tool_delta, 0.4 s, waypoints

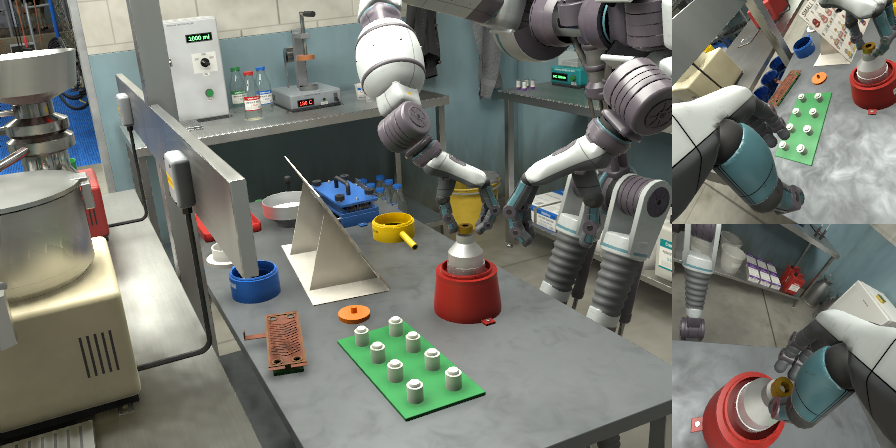R 234 516 1377, 2 100 -2, 98 -2 -19, 35, tips 21 30 153, 34 85 155, 9 85 155. L 314 412 1021, -1 100 0, 90 0 -44, 69, tips 21 -13 153, 34 -102 155, 9 -103 155. Base. Camera 716, -3 34 94, 100 9 0

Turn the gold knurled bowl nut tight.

R498499501500502399499t500502500 L500501499500500500501i500500500m500500500 B500500500
